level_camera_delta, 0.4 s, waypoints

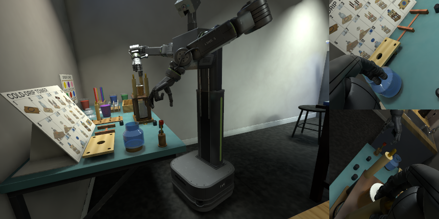R -164 -1 1035, 0 100 0, 19 0 -98, 17, tips 13 22 104, 20 51 105, 5 52 105, -9 35 47, -18 35 43. L -21 127 611, 0 100 0, 100 0 3, 65, tips 13 0 105, 20 -78 105, 5 -78 105, -8 -34 55, -18 -33 50. Base. Camera 1032, -2 24 97, 100 7 0

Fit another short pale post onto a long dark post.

R505509510500500503484t503526490i498488495m499488494r500500500l500500500 L500500500500500500501t500500500i500500500m500500500r500500500l501500499 B500500500
